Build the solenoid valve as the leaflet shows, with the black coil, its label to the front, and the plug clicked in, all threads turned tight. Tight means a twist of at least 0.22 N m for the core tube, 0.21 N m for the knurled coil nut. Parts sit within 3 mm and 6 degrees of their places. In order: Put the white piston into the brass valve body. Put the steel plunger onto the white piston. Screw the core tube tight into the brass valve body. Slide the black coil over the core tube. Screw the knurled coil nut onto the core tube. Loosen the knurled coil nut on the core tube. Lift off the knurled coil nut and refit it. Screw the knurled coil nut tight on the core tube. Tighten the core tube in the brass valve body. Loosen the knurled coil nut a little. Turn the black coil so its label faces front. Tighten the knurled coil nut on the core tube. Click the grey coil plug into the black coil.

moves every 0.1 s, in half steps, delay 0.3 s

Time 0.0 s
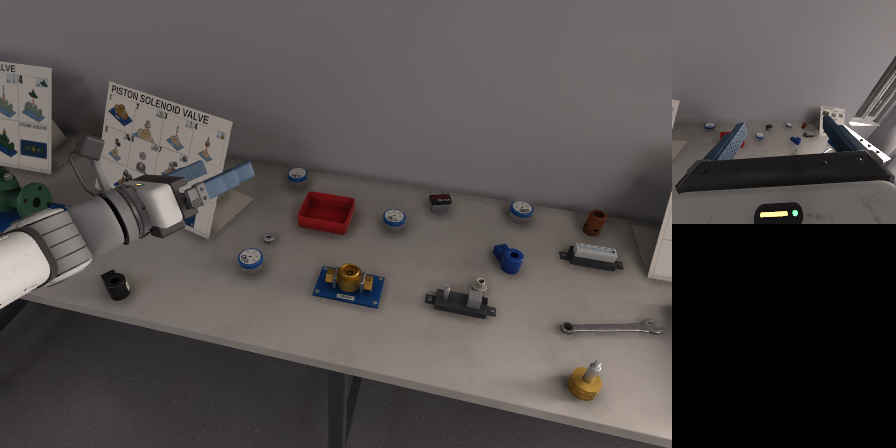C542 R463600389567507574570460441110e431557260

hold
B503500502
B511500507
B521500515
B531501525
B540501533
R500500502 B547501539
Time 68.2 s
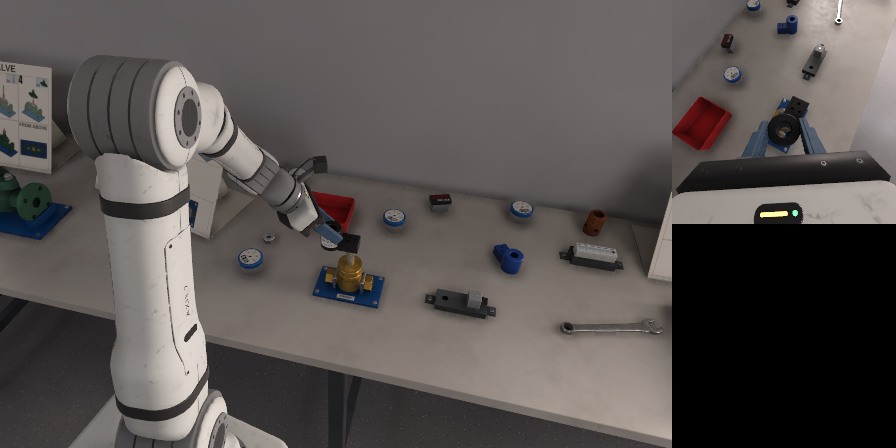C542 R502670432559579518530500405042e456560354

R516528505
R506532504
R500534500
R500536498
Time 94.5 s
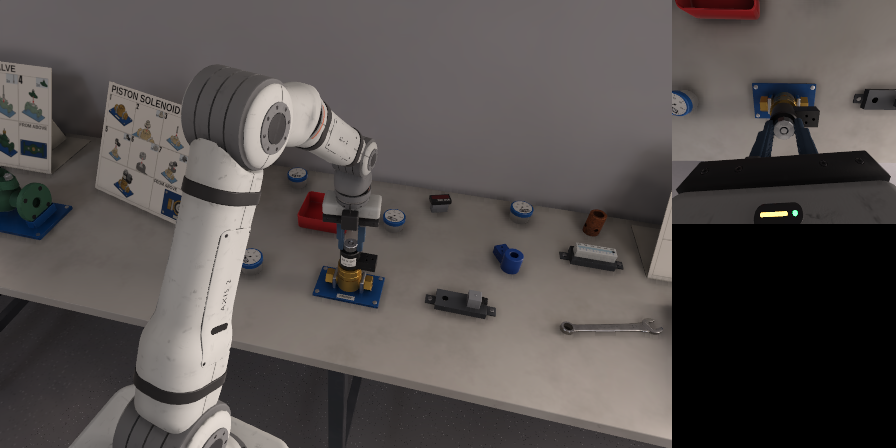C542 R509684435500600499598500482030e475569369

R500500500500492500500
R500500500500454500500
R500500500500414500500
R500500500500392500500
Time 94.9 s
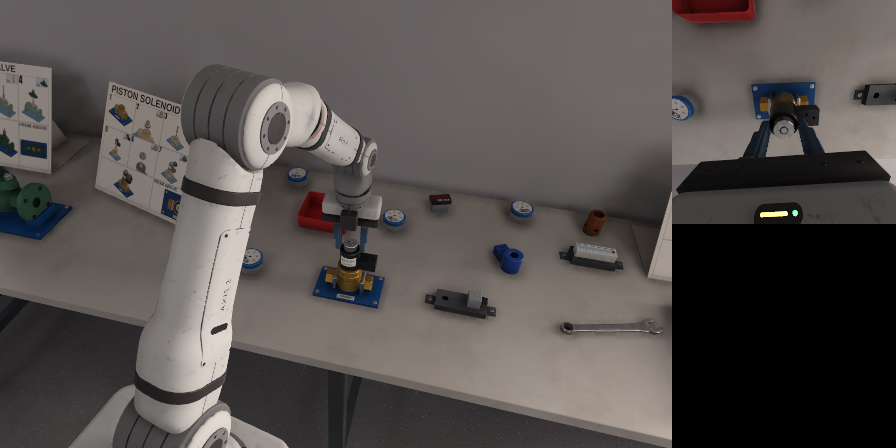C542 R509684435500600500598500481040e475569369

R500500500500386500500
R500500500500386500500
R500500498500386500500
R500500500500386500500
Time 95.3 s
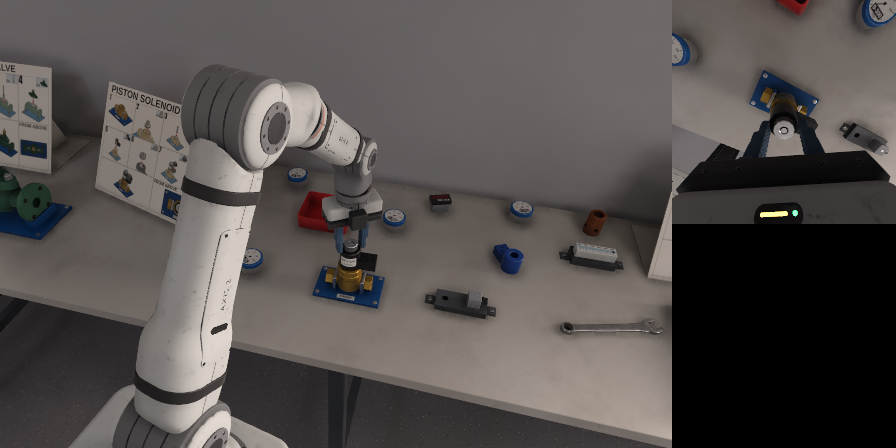C542 R509684435500600500591500541040e475569369

R500500500500386500500
R500500500500386500500
R500500500500386500500
R500500500500386500500
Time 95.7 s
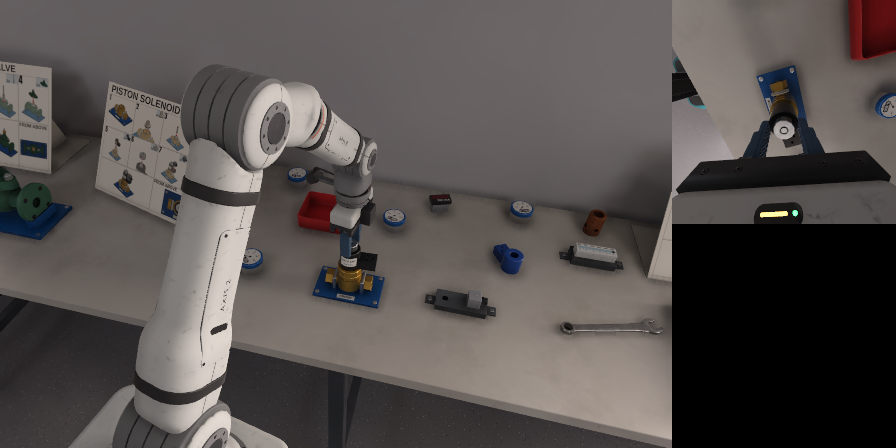C542 R509684435500600500532500595040e475569369

R500500500500386500500
R500500500500386500500
R500500500500386500500
R500500500500388500500
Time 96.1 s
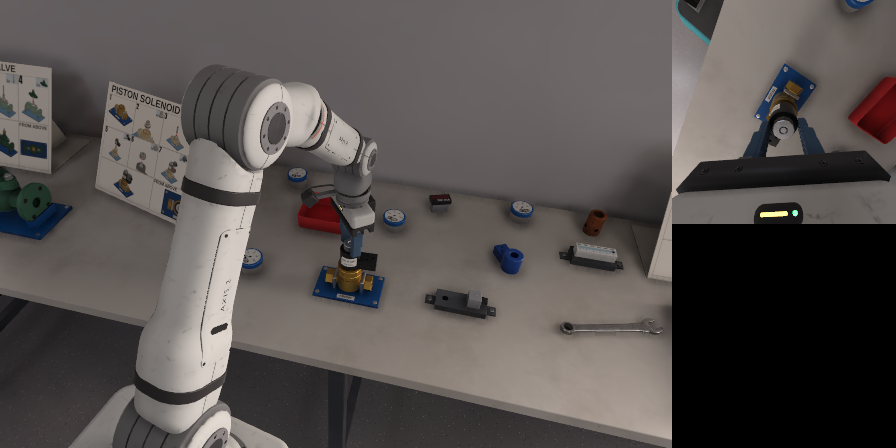C542 R509684435500600500452500588040e475569369

R500500500500388500500
R500500500500386500500
R500500500500386500500
R500500500500386500500
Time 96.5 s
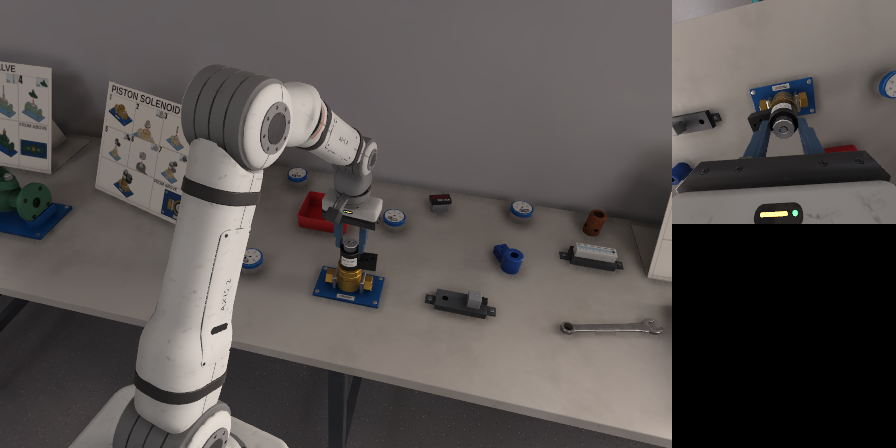C542 R509684435500600500403500525040e475569369

R500500498500386500500
R500500500500386500500
R500500500500386500500
R500500500500386500500
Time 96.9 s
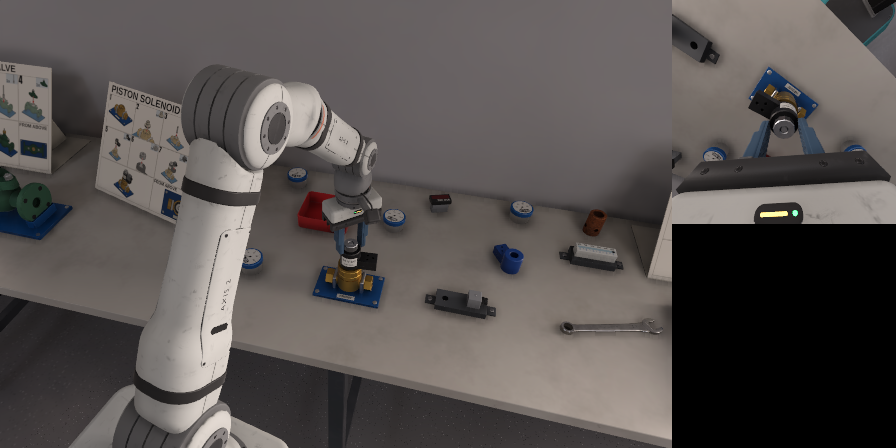C542 R509684435500600499416500446040e475569369

R500500498500386500500
R500500500500386500500
R500500500500386500500
R500500500500386500500
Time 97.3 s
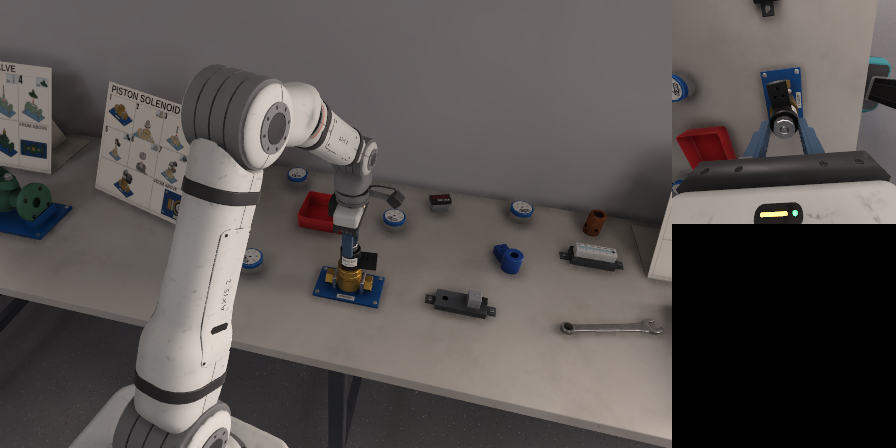C542 R509684435500600499483499401040e475569369

R500500500502394500500
R500500500502432500500
R500500500500474500500
hold
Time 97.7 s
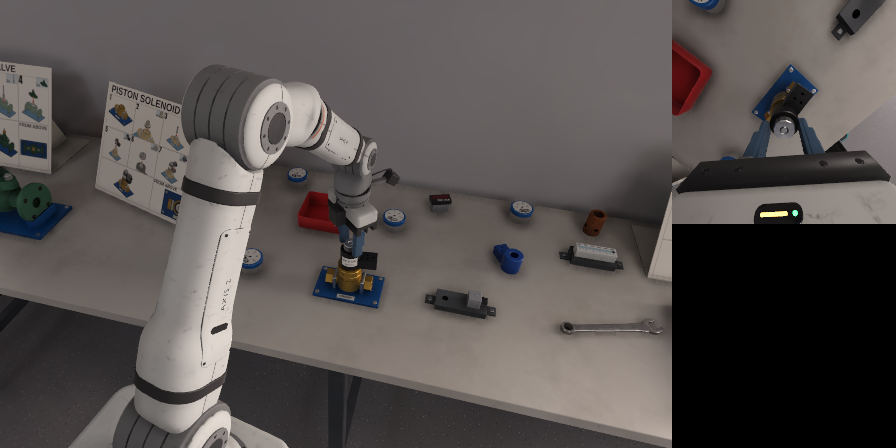C542 R509685435500600499560499420040e475569369

R500500500500500500460
hold
hold
hold
hold
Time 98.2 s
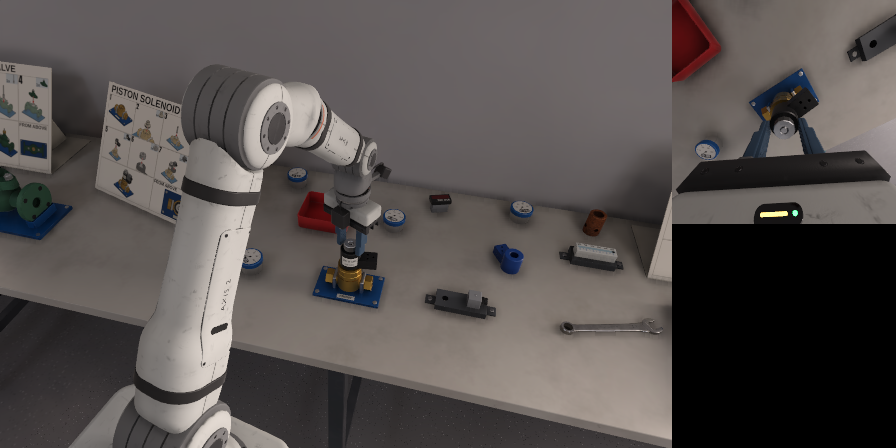C542 R509685435500600499575499434040e475569369

hold
hold
hold
R500500500500546500500
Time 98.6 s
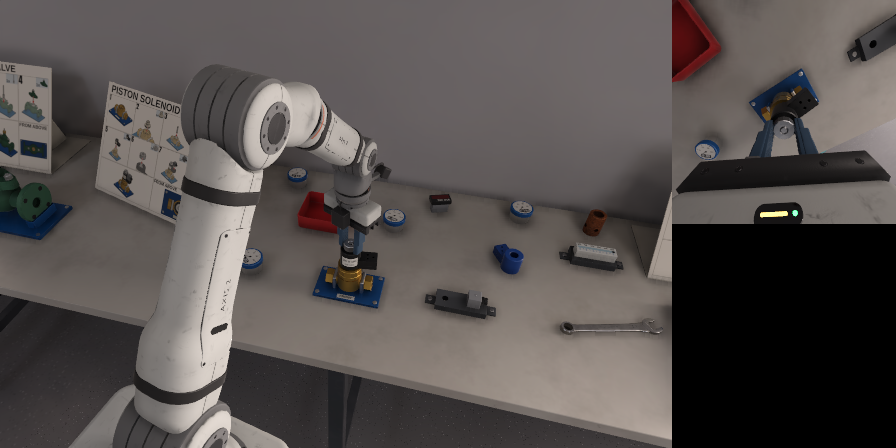C542 R509684435500600500575499434029e475569369

R500500500500592500500
R500500500500612500500
R500500500500612500500
R500500500500612500500
R500500500500612500500
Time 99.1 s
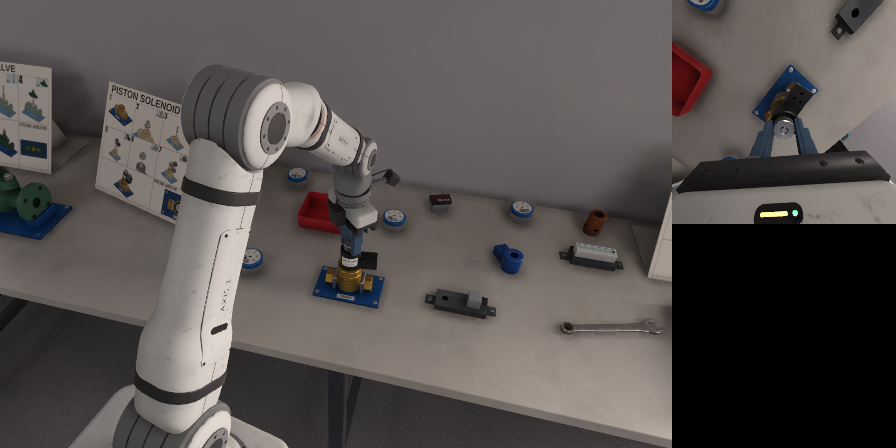C542 R509684435500600499542499409029e475569369

R500502500500612500500
R500502500500612500500
R500502500500612500500
R500502500500614500500
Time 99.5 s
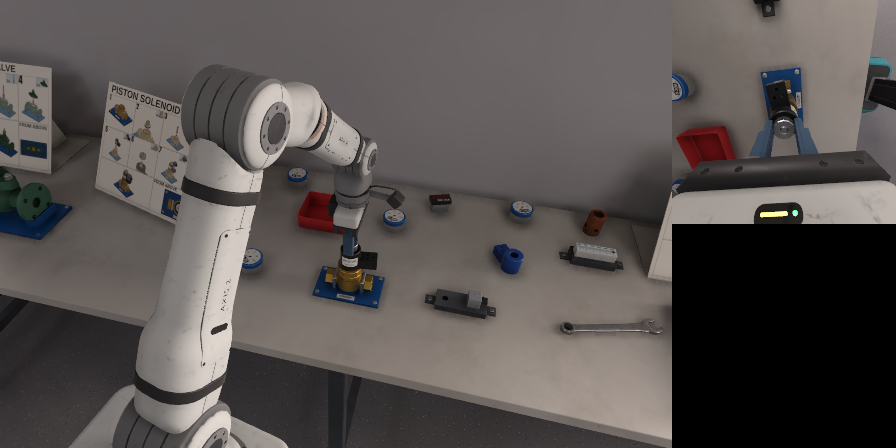C542 R509684435500600499464500407029e475569369

R500502500500614500500
R500502500500612500500
R500502500500612500500
R500502500500606500500
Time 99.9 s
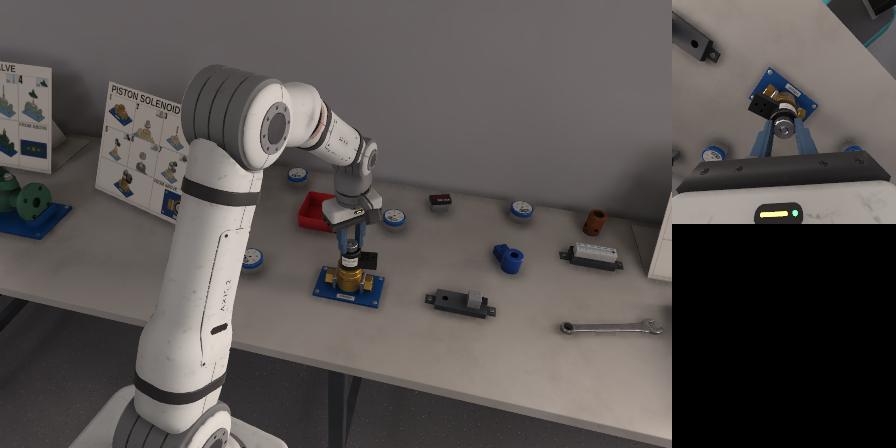C542 R509684435500600500407500463029e475569369

R500502502500570500500
hold
hold
hold
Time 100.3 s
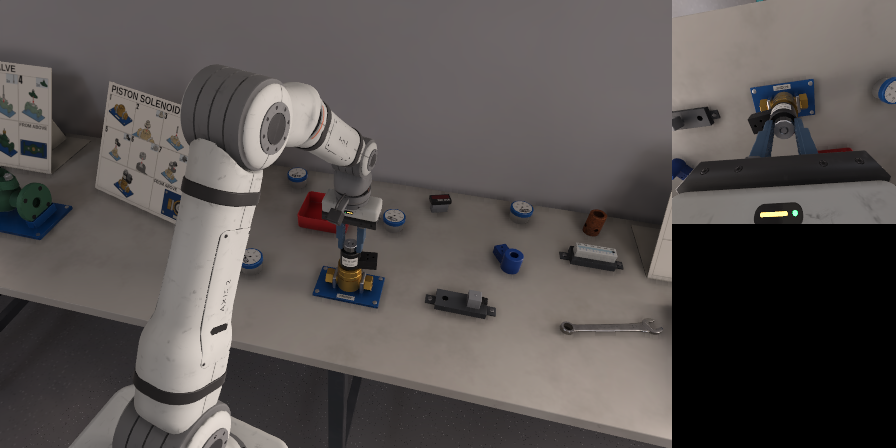C542 R509684435500600499407500536029e475569369

R500502500500502500516
hold
hold
R500502500500502500500
hold
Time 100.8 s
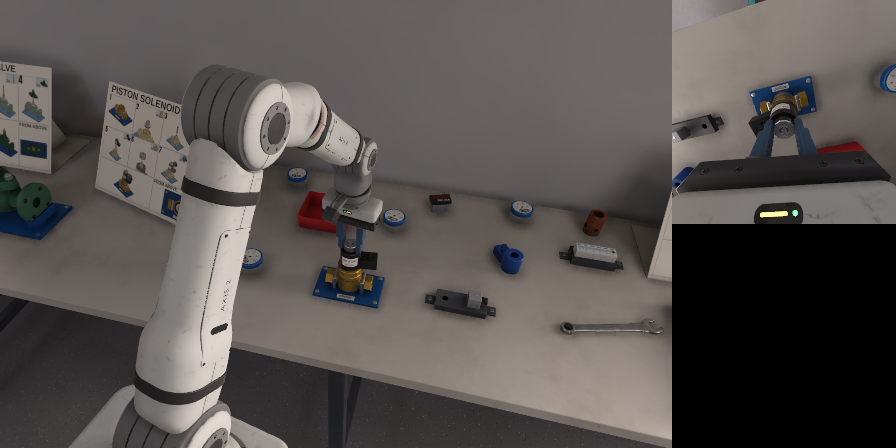C542 R509684435500600499408500540029e475569369

hold
hold
hold
R500500500500500500518
hold
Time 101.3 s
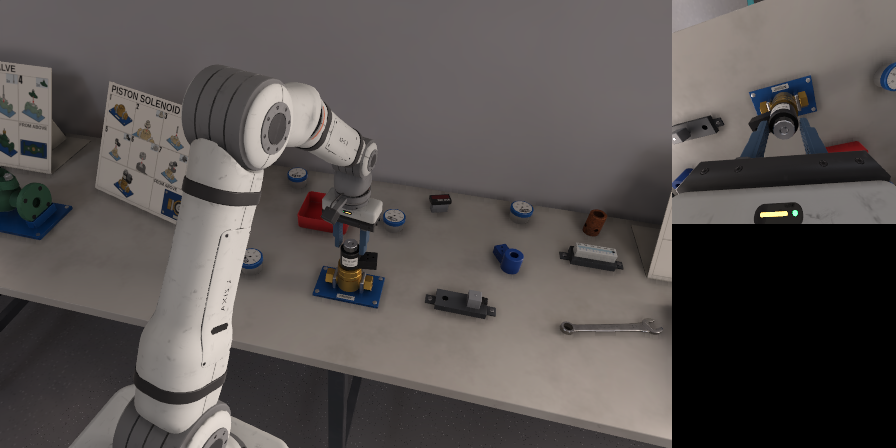C542 R509685435500600499409500541044e475570369

hold
hold
R500498500
hold
R500500500500474500500
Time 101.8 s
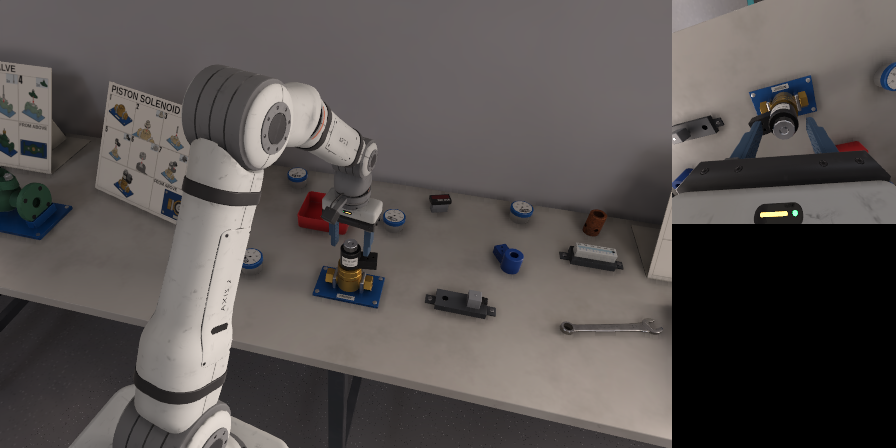C542 R509685435500600499409500541062e475570369

R500500500500430500500
R500500500500398500500
R500500500500388500500
R500500500500386500500
R500500500500386500500
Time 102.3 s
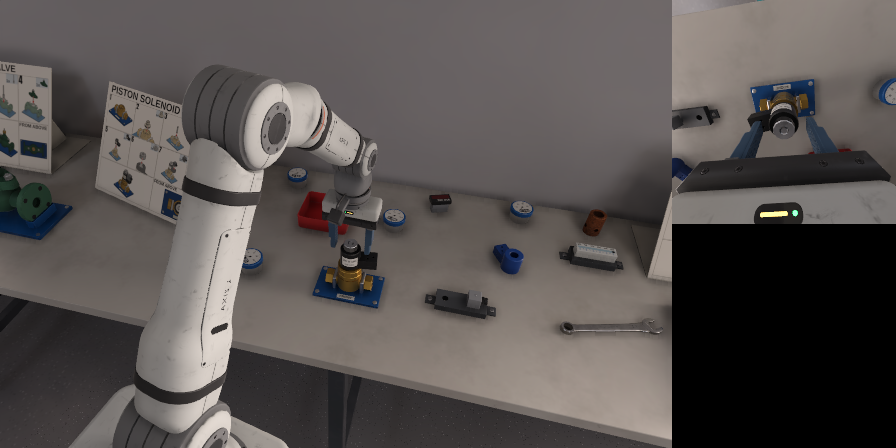C542 R509685435500600499402500520062e475570369

R500498500500386500500
R500498500500386500500
R500504500500410500500
R500516498500454500500
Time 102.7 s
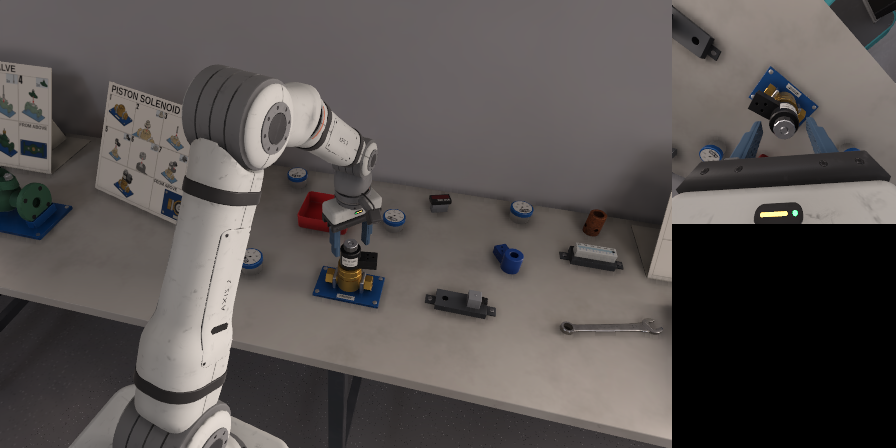C542 R509685435500600499419500442062e475570369

R500522498
R500522500
R500516500
hold
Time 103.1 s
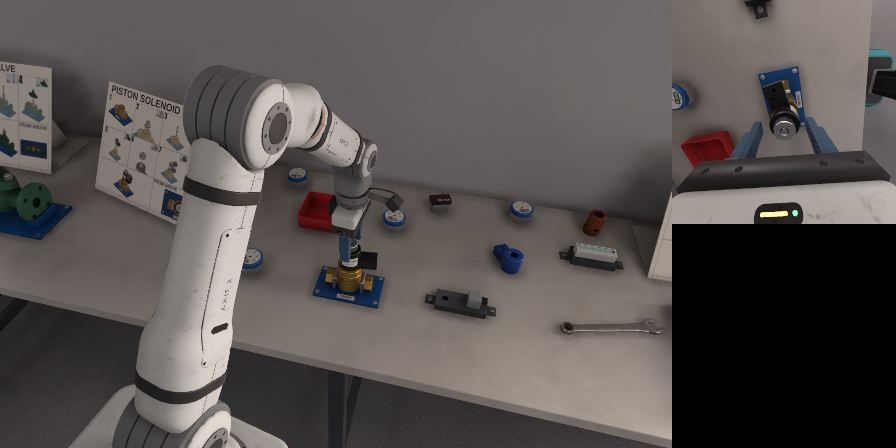C542 R509686435500600499467499406062e475570370

R500502500
hold
hold
R500500500500500500496
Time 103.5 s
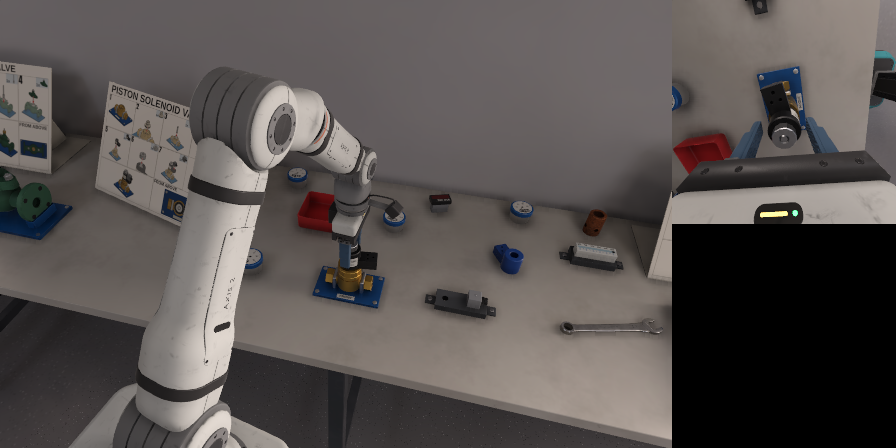C542 R509690435500600499467499406062e476571371

hold
R500500500500500500496
R500498500500500500496
R500498498500500500496
R500500498500500500496
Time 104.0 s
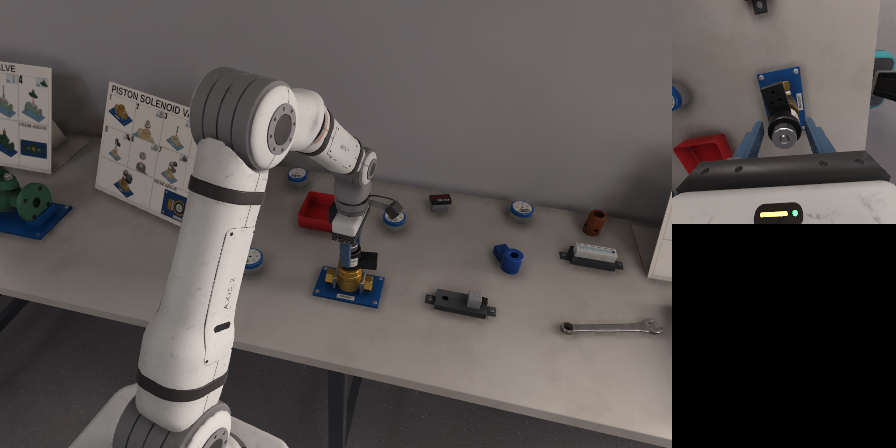C542 R509690435500600499467499406058e476571371

R500500500500500500496
R500500500500500500496
R500500500500500500496
R500500500500500500496
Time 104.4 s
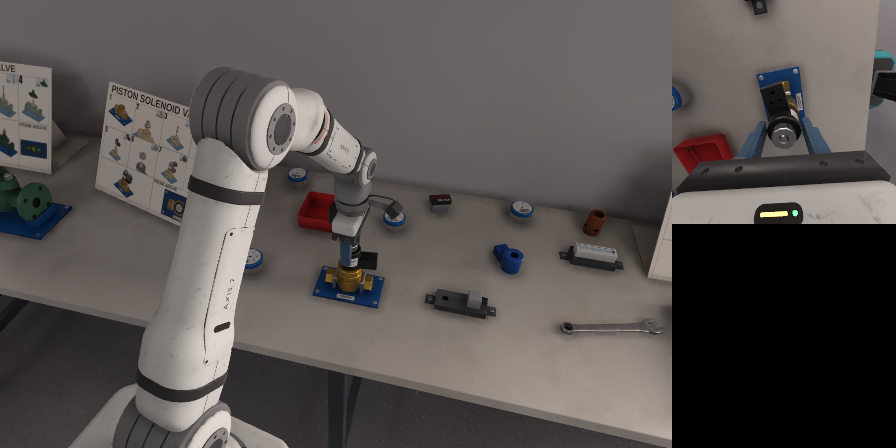C542 R509690435500600499467499406050e476571371

R500500500500500500496
hold
R500500500500500500496
hold
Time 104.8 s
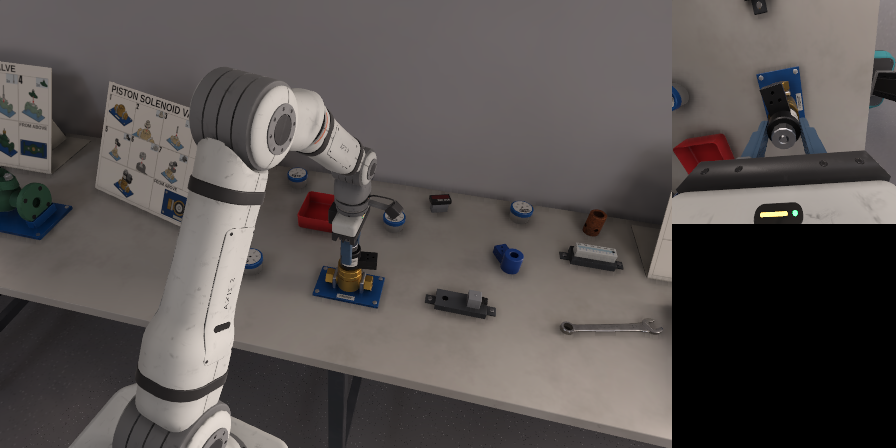C542 R509690435500600499467499406043e476571371

R500500500500502500500
R500500500500506500500
R500500500500512500500
R500500500500516500500
R498500502500516500500
R498500500500514500506
hold
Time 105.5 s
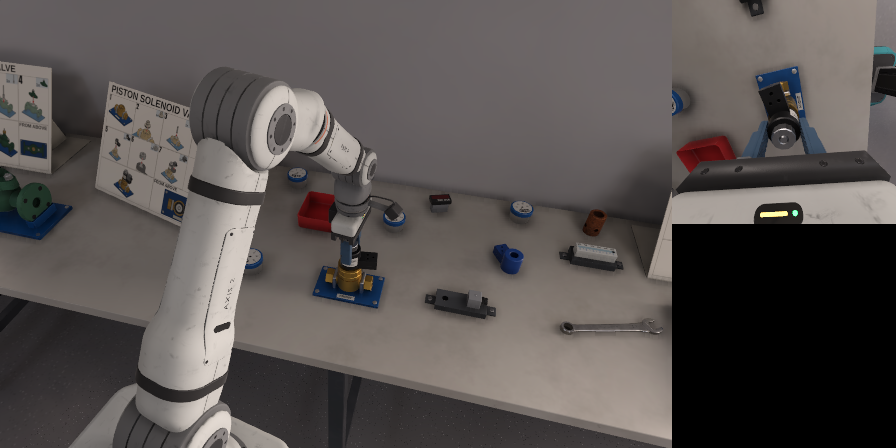C542 R509690435500600499462499407042e476571371

R500500500500504500506
hold
hold
hold
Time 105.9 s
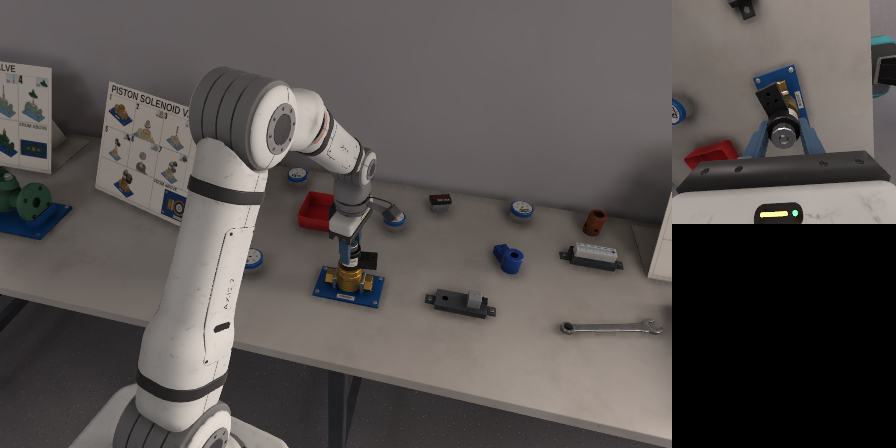C542 R509690435500600499455500411041e476571371

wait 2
R500500500500504500500
R500500500500510500500
R500500500500514500500
R500500500500514500506
R500500500500516500500
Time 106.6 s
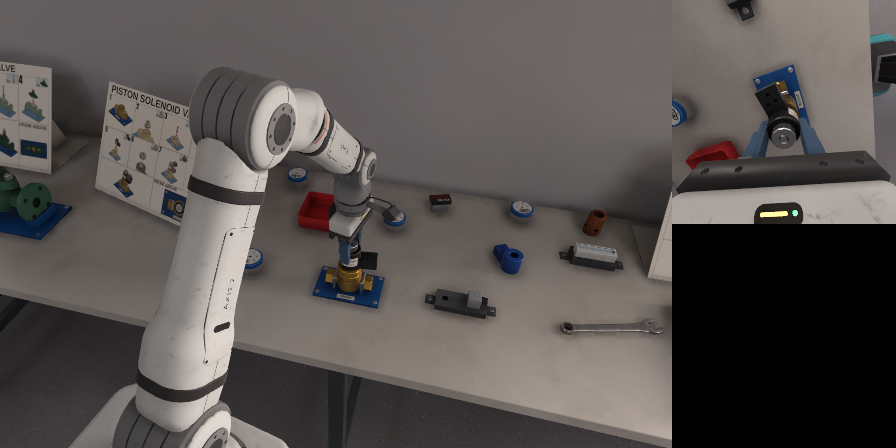C542 R509690435500600499453500412041e476571371

R500500500500514500500
hold
R500500500500508502500
hold
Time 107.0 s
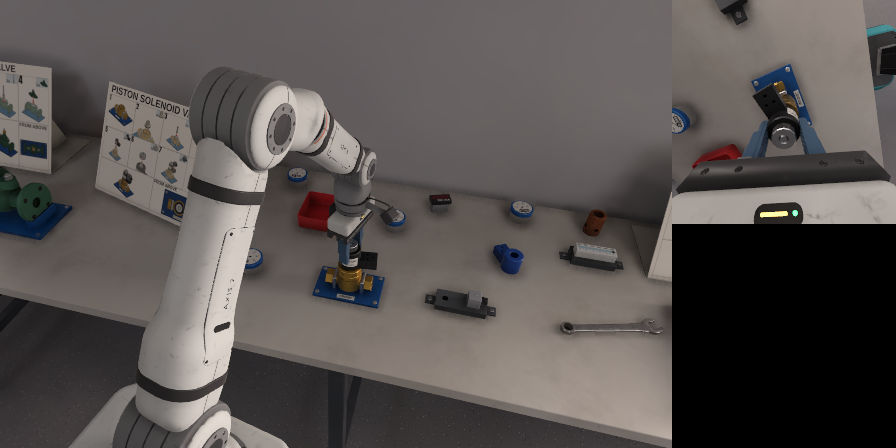C542 R509690435500600499446500416042e476571371

R500500500500506500500
hold
hold
R500500500500504500511
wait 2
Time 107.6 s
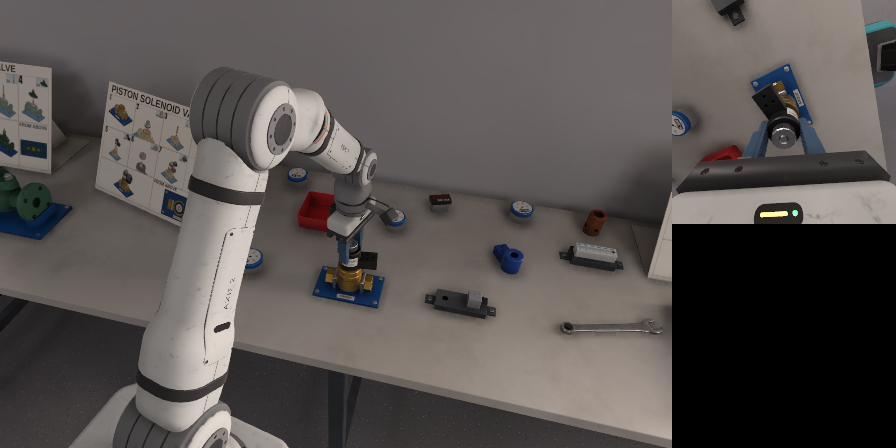C542 R509690435500600500445500417042e476571371

hold
R500496500
R500486500
R500476500
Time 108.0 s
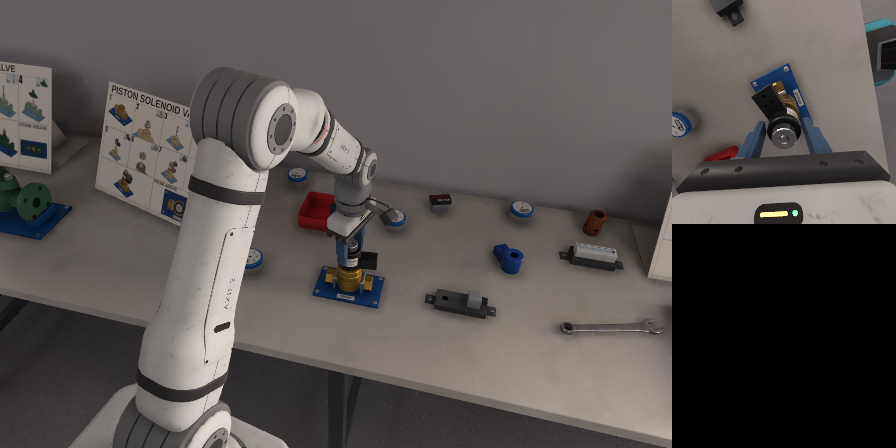C542 R509690435500600500444499417053e476571371

R500474500
R500476500
R500486500
hold
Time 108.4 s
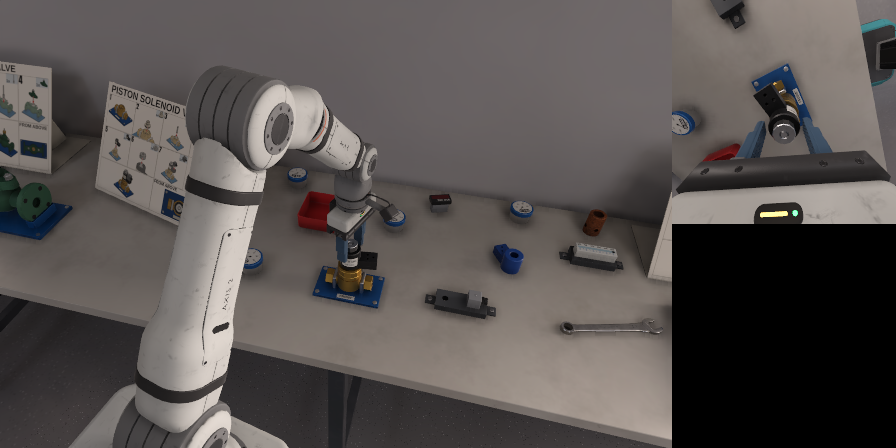C542 R509687435500600500443500418053e476570370

hold
R500500500500500500460
R500500500500500500460
R500500500500500500460
R500500500500500500460
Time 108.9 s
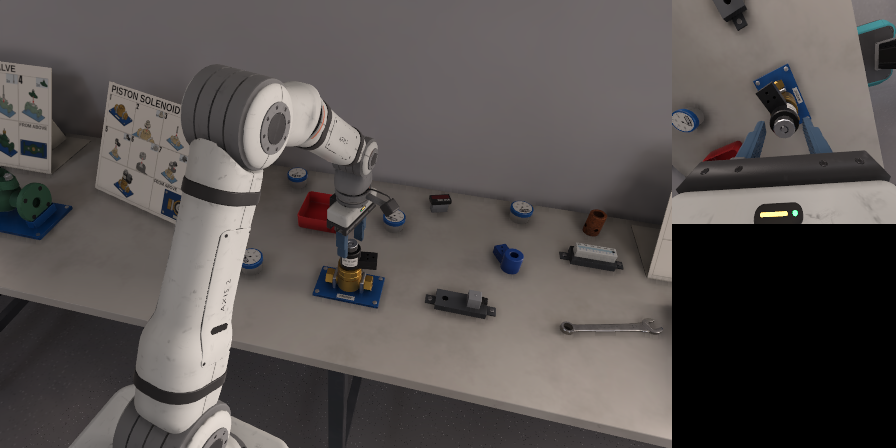C542 R509684435500600500443500418053e475569369

R500498498500500500460
hold
hold
hold
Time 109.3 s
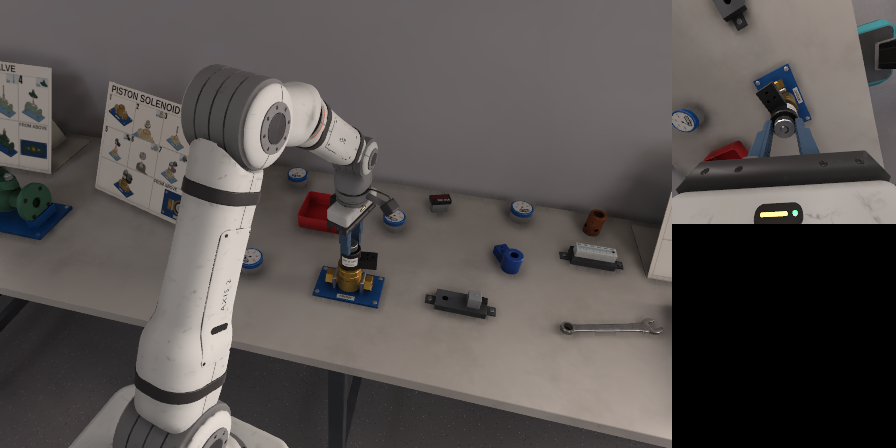C542 R509684435500600499443499418030e475569369

R500498500500498500500
R500498500500492500500
R500498500500484500500
R500498500500474500500
R500498500500470500500
R500500500500466500500
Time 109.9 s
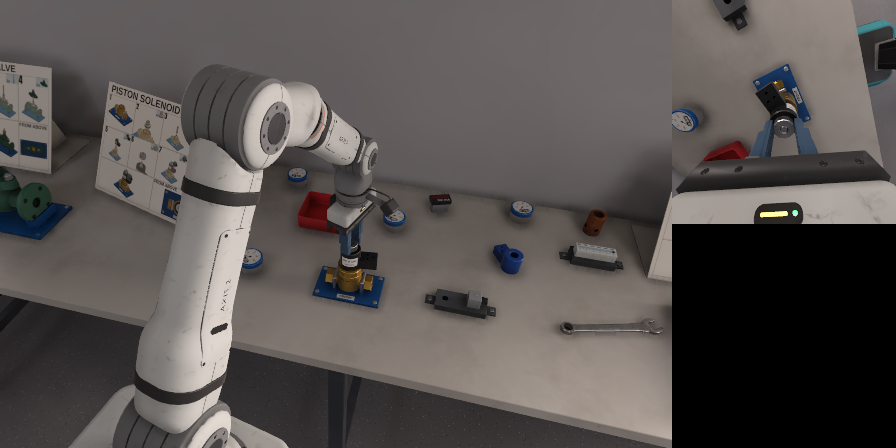C542 R509684435500600499444499417029e475569369

R500500500500466500500
R502500500500470500500
R502500500500474500500
R500500500500480500500
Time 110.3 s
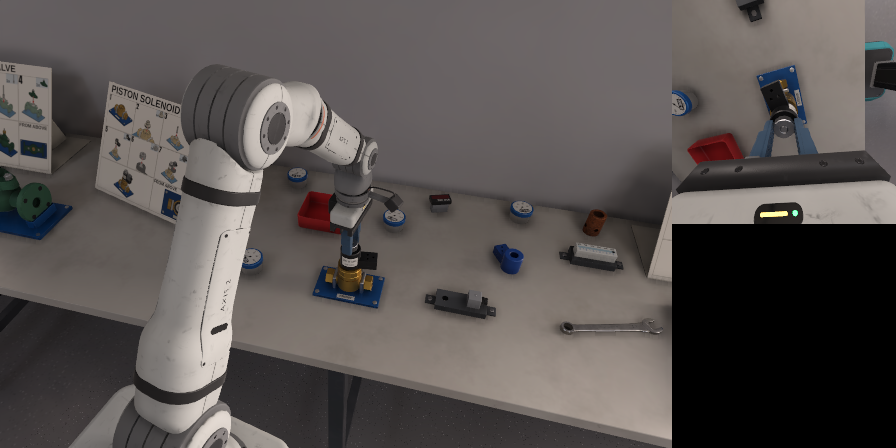C542 R509684435500600499462499408029e475569369

R500500500500486500500
hold
hold
R500498500500504500500
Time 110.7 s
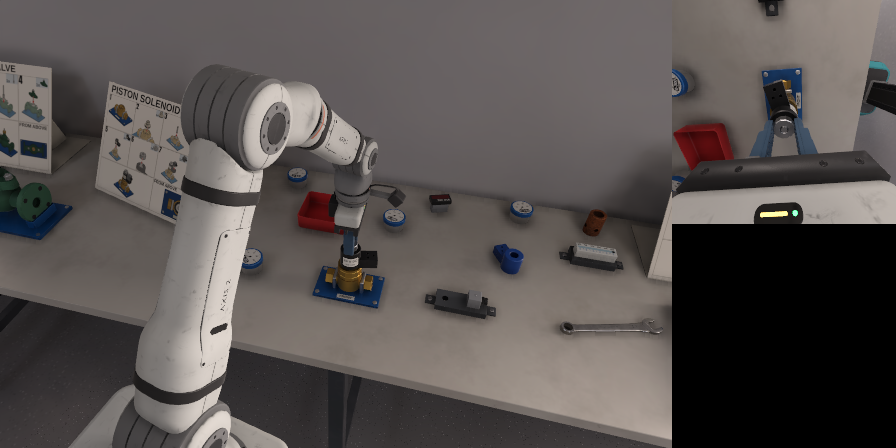C542 R509684435500600499478499402028e475569369

R500498500500510500500
R500496500500520500500
R500496500500528500500
R500494500500530500500
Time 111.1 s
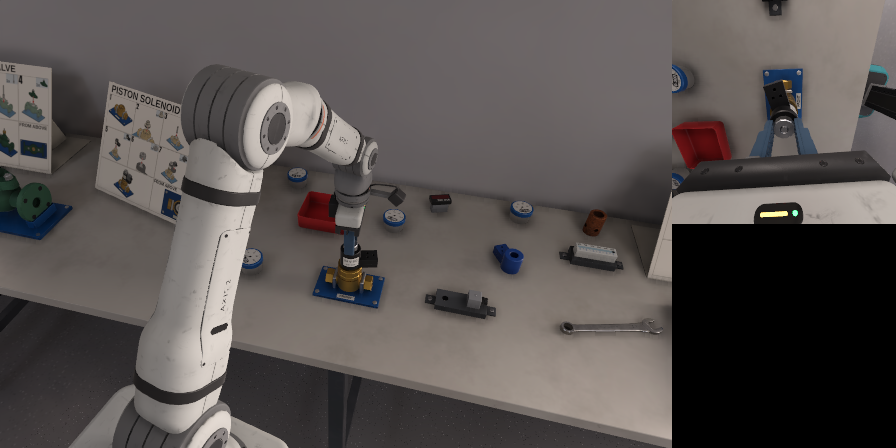C542 R509684435500600499480499402028e475569369

R500492500500528500500
R500492500500524500500
R500492500500518500500
hold
